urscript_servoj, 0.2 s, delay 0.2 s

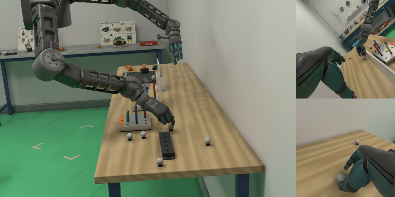R joints -1 40 -34 93 -13 -45 117, 504 -306 45, 39 33 -86, 64 -77 -1, 22, tips 15 21 124, 15 73 126, 7 43 74, -10 40 66. L joints 86 30 -120 69 -7 43 71, 583 61 243, 7 -35 -93, 7 94 -34, 96, tips 15 12 123, 21 -106 124, 4 -106 125, -13 -107 122. Torso joints 552. Camera 398 -1871 585, 2 96 -27, 100 -3 -6
servoj([-0.0115, 0.6973, -0.5992, 1.6280, -0.2264, -0.7927, 2.0423]) # right
rq_move(197) # right
set_thumb([0.015, 0.021, 0.124]) # right
set_index([0.015, 0.073, 0.126]) # right
set_middle([0.007, 0.043, 0.074]) # right
set_ring([-0.010, 0.040, 0.066]) # right
servoj([1.5011, 0.5236, -2.1011, 1.2102, -0.1186, 0.7472, 1.2410]) # left
rq_move(0) # left
set_thumb([0.015, 0.012, 0.123]) # left
set_index([0.021, -0.106, 0.124]) # left
set_middle([0.004, -0.106, 0.125]) # left
set_ring([-0.013, -0.107, 0.122]) # left
set_torso([0.552])

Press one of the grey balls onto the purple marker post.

servoj([0.0195, 0.6381, -0.6101, 1.5360, -0.2627, -0.7534, 2.0441]) # right
rq_move(198) # right
set_ring([-0.010, 0.041, 0.066]) # right
